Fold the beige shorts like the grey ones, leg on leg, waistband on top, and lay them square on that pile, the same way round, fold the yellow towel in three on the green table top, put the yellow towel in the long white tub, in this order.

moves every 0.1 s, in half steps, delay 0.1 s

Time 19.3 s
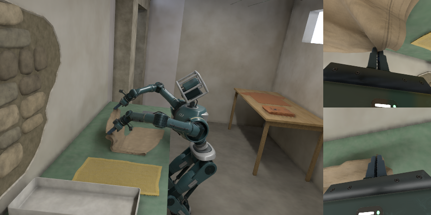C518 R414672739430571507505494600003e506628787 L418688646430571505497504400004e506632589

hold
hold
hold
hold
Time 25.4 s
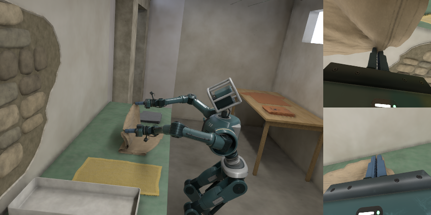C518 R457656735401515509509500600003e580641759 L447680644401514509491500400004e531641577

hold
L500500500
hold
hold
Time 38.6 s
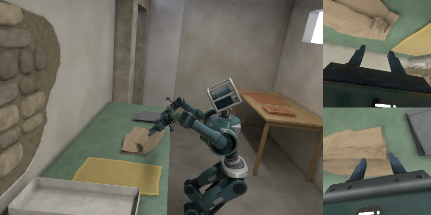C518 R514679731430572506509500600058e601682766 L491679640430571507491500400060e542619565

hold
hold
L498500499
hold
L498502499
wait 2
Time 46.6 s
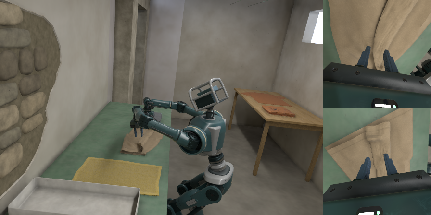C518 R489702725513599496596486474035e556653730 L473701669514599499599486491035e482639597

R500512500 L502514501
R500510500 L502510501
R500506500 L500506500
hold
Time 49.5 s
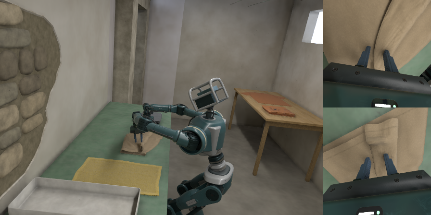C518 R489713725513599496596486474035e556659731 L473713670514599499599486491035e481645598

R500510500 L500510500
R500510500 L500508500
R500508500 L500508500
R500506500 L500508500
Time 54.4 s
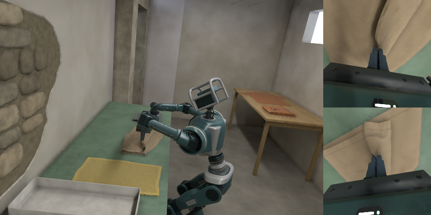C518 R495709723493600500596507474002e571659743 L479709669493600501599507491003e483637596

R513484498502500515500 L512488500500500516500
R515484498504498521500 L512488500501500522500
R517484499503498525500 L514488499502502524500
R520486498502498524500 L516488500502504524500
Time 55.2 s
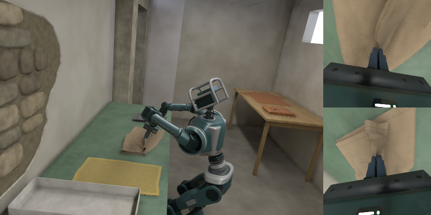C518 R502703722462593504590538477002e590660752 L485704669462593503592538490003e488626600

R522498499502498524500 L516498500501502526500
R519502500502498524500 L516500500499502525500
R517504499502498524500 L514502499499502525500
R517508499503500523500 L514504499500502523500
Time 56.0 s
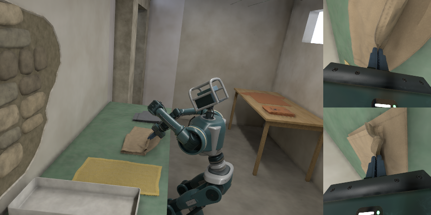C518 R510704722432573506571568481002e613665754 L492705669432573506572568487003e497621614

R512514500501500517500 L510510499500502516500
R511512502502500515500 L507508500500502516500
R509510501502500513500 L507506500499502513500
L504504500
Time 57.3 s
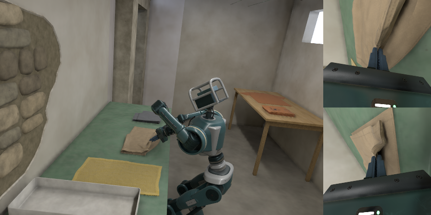C518 R514709721421561507560578483002e623668753 L495709668421561507560579486003e503623623

R511512502 L512510496
R509510501 L509508496502500501500
R506506501498500499500 L505506499
R503502499
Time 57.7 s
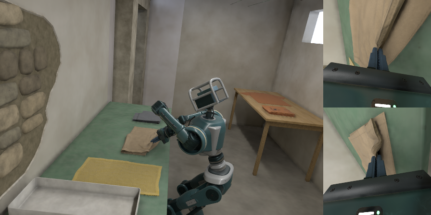C518 R516711722421561507560578483002e625669753 L498711667422562507561578487003e503625625

R500500500
hold
hold
R500500500500500500516 L500500500500500500516
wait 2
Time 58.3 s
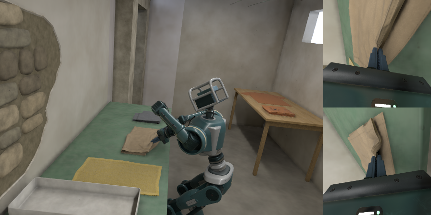C518 R517711722422562507560578482004e625668753 L498711667422562507561578487006e503625625

hold
hold
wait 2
R507498500 L504498500
R513496498500500500503 L512496500500500500503
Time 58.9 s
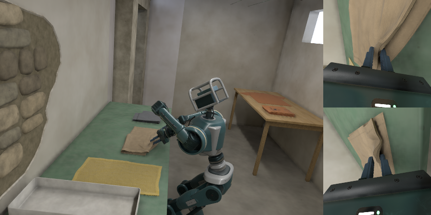C518 R517711722422562507560578482018e625668753 L498711667422562507561578487019e503625625

R517494499 L517492499
R516492500502500501505 L517490499500498500504e513490505
R514488499 L514488499
R512484500501500498504 L512484500501500498504
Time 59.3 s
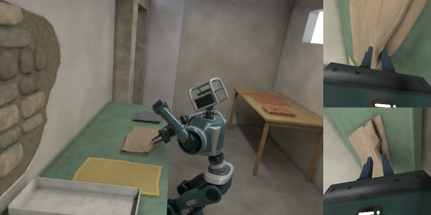C518 R520710721421561507560578483024e629667753 L501709667422562506561579488024e505624626

R506480501499502490500 L507480500500500488500
R502476501498500480504 L501478498498500480504
R498472499498500473500e466480510 L499474497498500476500
R499468497498500473503e460478509 L500470496499502474503
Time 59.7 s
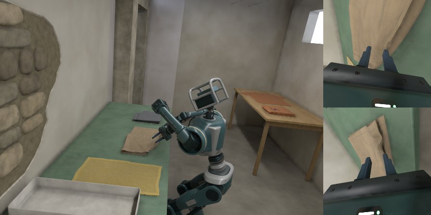C518 R521705721428569507567572482032e628665753 L502705667428569506568572487032e503621621

R498464499499500474500e458480508 L499464495499500474500
R497464501498500476503e453478504 L497462493498500476503
R496462500498500476500 L499464495497500477500
R496462500499500478500 L500466493497500477500
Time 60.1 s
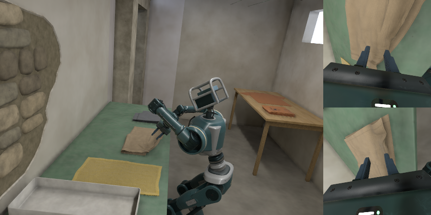C518 R521698721442581506579558481038e619660754 L502697666442581506580558486038e497617609

R496464500499500483500 L499466495500500481500
R497472501499500486500 L499472495499500486500
R497482501 L499484497
R498494499499500497503 L501494498499500497503
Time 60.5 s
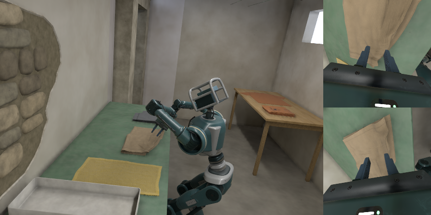C518 R520691721453588505586547480038e611657755 L502691665453588505587547486038e494616601

hold
L500500500
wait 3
B501501500
B509505500
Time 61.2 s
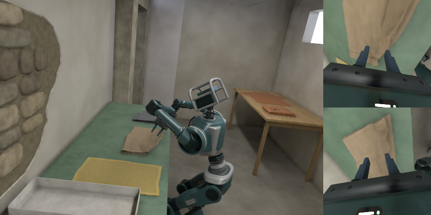C518 R520690721453588504586547480041e610656755 L502690665453588505587547486041e494616600

B521511500
B532517500
B535519500
B528515500
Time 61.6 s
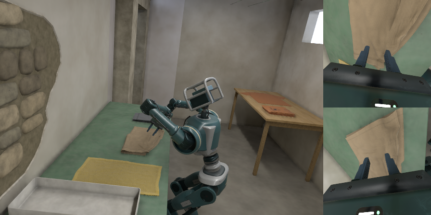C518 R509690722453588504586547480041e601656755 L491690665453588505587547485041e485616600

B513507500
hold
hold
hold
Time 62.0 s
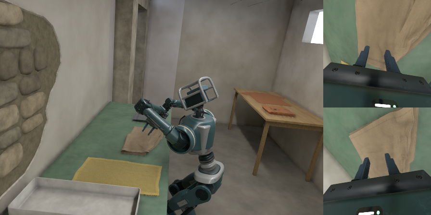C518 R503690722453588504586547480041e593656755 L485690665453588505587547486041e476616600

hold
hold
R500498496501496498500 L496498495501496498500
R499496490502492497500 L489496491502492497500
R499496486503490495500 L485496486503488495500
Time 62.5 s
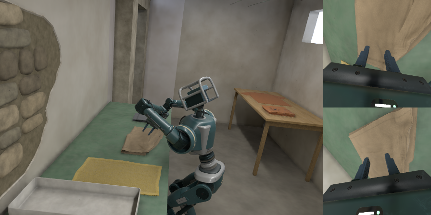C518 R503690721453588504586547481041e593656755 L485690665454589504588546486041e477616600

R498496485503490495500 L485496486504488493500
R498496485503490495500 L485496486504486493500
R499494483504488493500 L483496485504486493500
R500494481504486493500 L481496484504486493500
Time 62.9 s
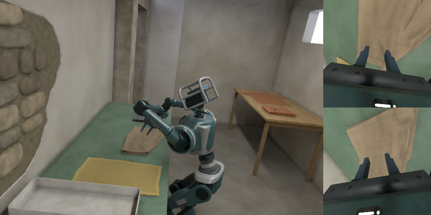C518 R503689718456590503589544489041e589655755 L482689662457590503590543496041e475617595

R497496477504486493503 L481496484504484493503
R498496476504486493500 L483494483504482493500
R498496476504486493500 L483494483504482493500
R497496475504486493500 L481496481503482490500
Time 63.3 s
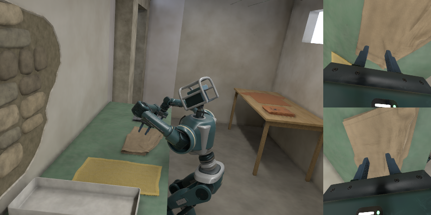C518 R502688714461592501592539500044e584654754 L478688659462593501592538508044e473618590

R498498473505484491500 L480498483503482490500
R497498470505484491500 L480498483505482491500
R495496469505484491503 L481496481505480491500
R496498467503482490500 L479496480505480491503
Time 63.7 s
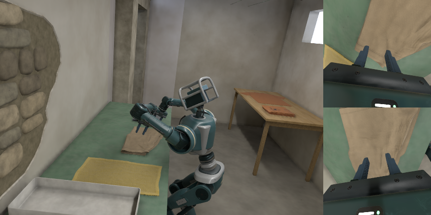C518 R501687708466594500594534511044e578652753 L474688655468595499593531522044e471620585

R497498466503482490500 L478498482505480491500
R497498463505482491500 L480500483506478490500
R495498462506482490500 L479498480506478490500
R495500462506482490500 L481498481506478490500
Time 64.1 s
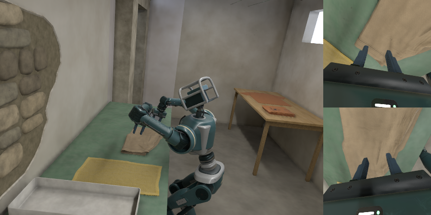C518 R501687700473596499593526525047e569650750 L469687651475597498590523537047e470622579

R496500460505482491503 L481500481506478490500
R495500457505480491500 L481500481506478490503
R495500457506480490500 L481500481506478490500e500504477
R495500455506480490500 L481500484506478490500
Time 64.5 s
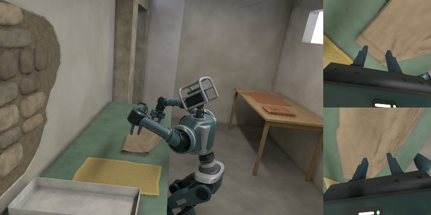C518 R499687692480598500590519539050e560648746 L465687647483599500584514552050e469624573

R495500455505480491500 L483500485506476490500
R492500451505474491500 L483502483505474491500
R491500448505468491500 L481502484504472493500
R488502442507466492500 L481502484506472494500
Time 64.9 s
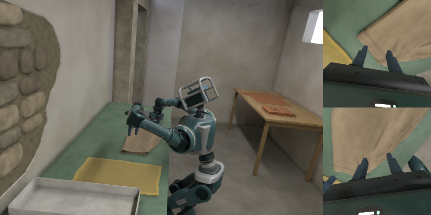C518 R498687682487599501584510554050e550646739 L461687644491600502574506567050e469626568

R486504438506466494500 L483504483505472496500
R483506431506464494500e450490447 L481504481505472496500
R483508431505464491500e450490440 L481506484506472494500
R481508430505466491500 L481508484506472494500
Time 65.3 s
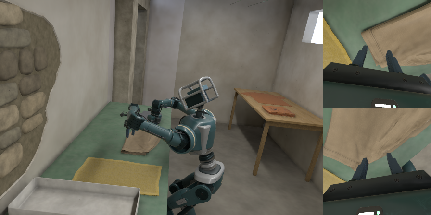C518 R495687668492600503567503574050e539645729 L457688640494600504558501581050e469627563

R480508432506466494500 L483508485506472494500
R481508435506468494500 L487508487504472493500
R482508436506468494500 L487510487504472493500
R484510441506468494500 L488510488505474496500
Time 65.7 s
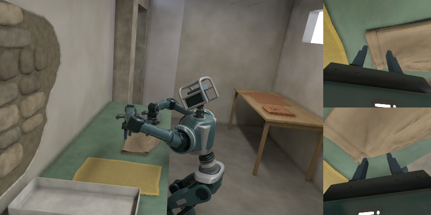C518 R491689654496600506546496589050e529644715 L453689637498600507540495592050e469630560

R486510450504468493500 L490510489505474496500
R489510456504468493500e483490450 L492510493505474496500
R490512462506468494500e488480453 L493512496505476496500
R491512469505474496500e492486463 L498512496503480495500
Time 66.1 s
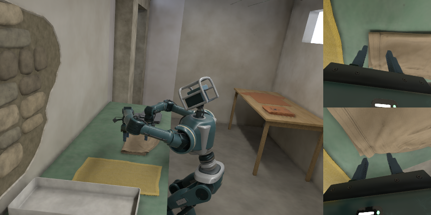C518 R487691643500600510523491597050e524643703 L451691635500599510521490597050e469632556

R494512475502482497500 L499512497502484497500
R495512481501490498500 L500512500
R496514484 L500514500e500498500
R497516486 L500516500500500500500
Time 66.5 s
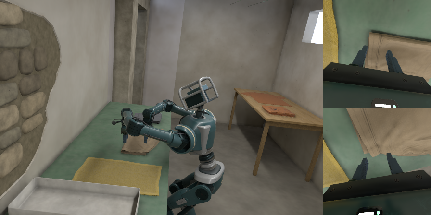C518 R486694637501599512509488599050e522642696 L451694635501599512509488599050e469633555

R497518486 L502516501
R498518487 L502518501
R499518490 L500520500
R498518492 L500520500
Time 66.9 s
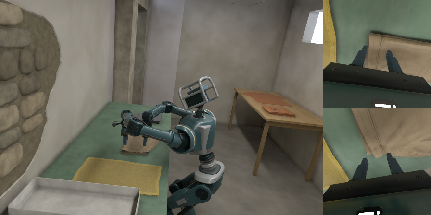C518 R485698634501599512509488599050e521644693 L451697635501599512509488599050e468633556

R498518492 L500518500
R500518493 L500516500
R500516496 L500516500
R498514499 L500516500
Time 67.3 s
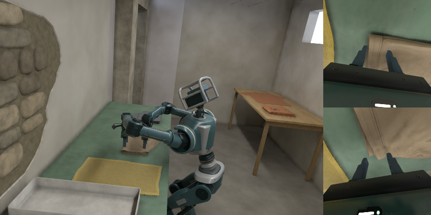C518 R485701632501599512509488599050e520646692 L451701635501599512509488599050e468635556

R498514499 L498512499
L498506499
L500502500
hold
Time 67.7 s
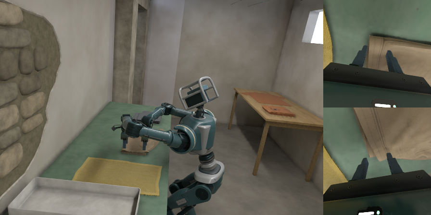C518 R485704632501599512509488599050e520647691 L451704634501599512509488599050e467636556

hold
R500508500 L500508500
R500516500498500499503 L501516498
R498524499 L502522497
R498528499 L500524496
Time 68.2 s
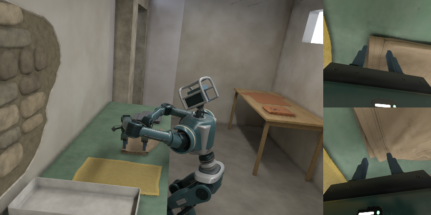C518 R485706632501599512509488599053e520648691 L451706634501599512509488599050e467637556

R499530497498500499500 L500526496498500499500
R499528497497500501503 L502526497
R498524499497500501500 L501524498
R500520500 L501518498499500502500
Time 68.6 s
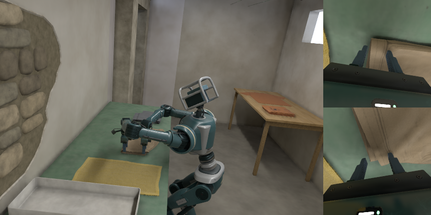C518 R484712631501599510509490599056e520651692 L451711634502599511509489599050e467639556

L500510500
hold
hold
R498500499
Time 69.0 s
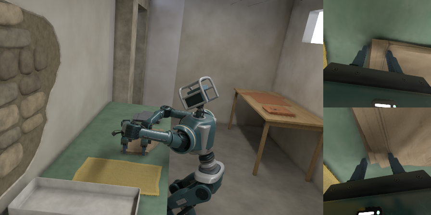C518 R484714631501600510509490599056e519653692 L451714633501599511509489599050e466639557

hold
hold
R502502501 L500502500
R502504501 L500504500
R500504500 L500504500
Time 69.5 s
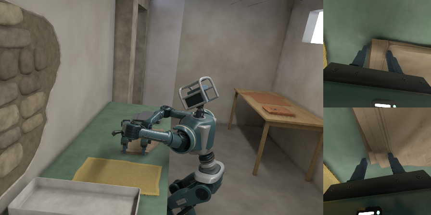C518 R484715631501600510509490599056e519653692 L451714633501599511509489599050e466639557

R500504500 L500504500
R500504500 L500506500
R500506500 L500506500
R500506500 L500504500
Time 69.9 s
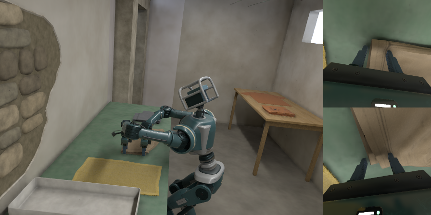C518 R484715631501600510509490599056e519653692 L451715633501599511509489599050e466640557

R500504500 L500504500
R499504502 L500506500
R499506502 L500506500
hold
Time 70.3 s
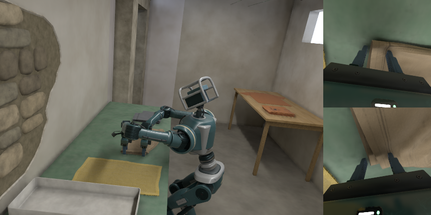C518 R484716631501600510509490599056e519654692 L451716633501599511509489599050e466640557

R500506500 L500504500
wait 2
R501506503500500500495 L501504503500500500495
R501506505500500500490 L501504505500500500491
R501506510 L500504507501500498500
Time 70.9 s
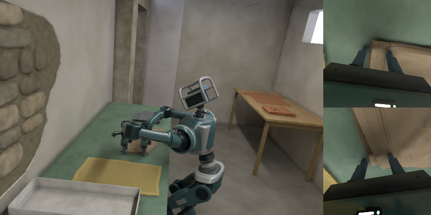C518 R484717631501600509509491599051e519654692 L451716634501599511509489599048e466640557

R499506509500500500495 L500504504501500498495
R499506509 L500504504
R500506507501500498495 L500506504503500499496
R500506507503500499500 L500504504
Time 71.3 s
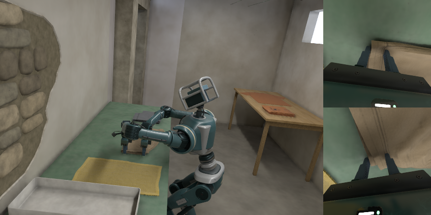C518 R485717633501600510509490599040e520654693 L451716635501599512509488599036e466641557

R501506505503500499495 L500504504503500499495
R500506507503500499500 L499504506503500499500
R500506507503500499494 L500506504503500499495
R500506507505500499500 L500506504504500500500
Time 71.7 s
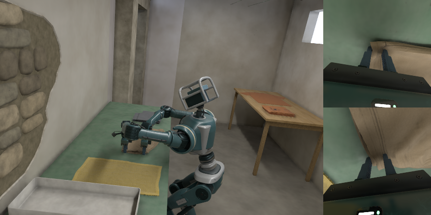C518 R485717634501599512509488599031e520653693 L451716636501599515509485599027e466641557

R501506505505500499495 L500506504504500500496
R500506507505500499500 L500504504
R500506507505500499494 L500504504501500498495
R500506507 L500504504
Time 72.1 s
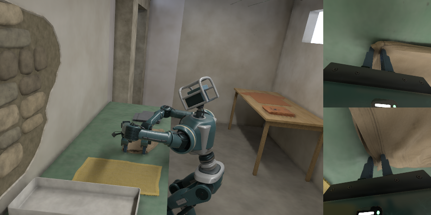C518 R485717635501599516509484598021e520653692 L451716637501598518509482598019e466642556

R500508507500500500494 L500506504498500499495
R502506508 L500506507
R500506507498500499497 L500506507500500500496
R500508507501500498500 L500506504
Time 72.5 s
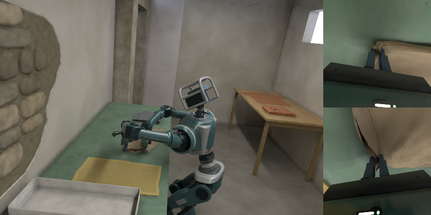C518 R485716637501599517509483598011e520652693 L452715638502598518509482598011e465641557

R500508507501500498495
R501508505501500498495 L498506503
hold
R501508503
